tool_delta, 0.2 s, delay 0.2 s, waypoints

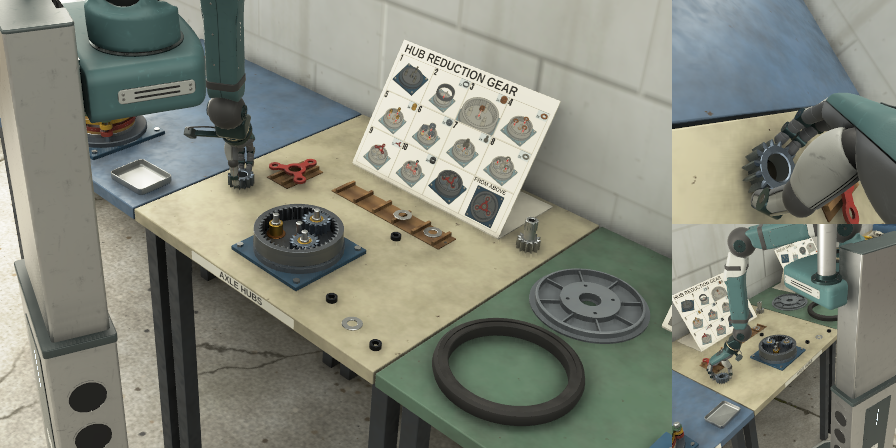R -175 1060 1860, 3 100 -1, 20 1 98, 51, tips 16 13 125, 24 80 126, 6 78 125. Base. Camera 1084, 2 54 84, 100 -3 0

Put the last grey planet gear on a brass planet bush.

R501500501500500501482t500514498i500494499m500495499 B500500500
